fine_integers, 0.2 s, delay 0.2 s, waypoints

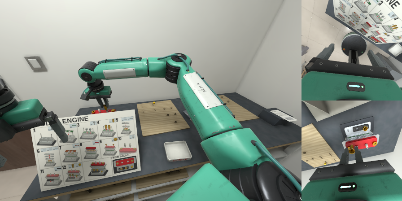R 670 -72 217, 17 -9 -98, 46 89 0, 19. L 411 124 317, 0 0 -100, 0 -100 0, 110. Base. Head -32 33. Camera 131 -46 558, 71 -45 -55, -53 -85 0
66999,-7196,21685,7063,28691,-638,1926,41085,12432,31712,-31408,-5,12,11000,0,0,0,-5596,5765

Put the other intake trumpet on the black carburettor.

67881,-3422,18227,6472,28795,-486,15,41094,12334,31721,-31407,-4,-1,11000,9,19,3,-5633,5798
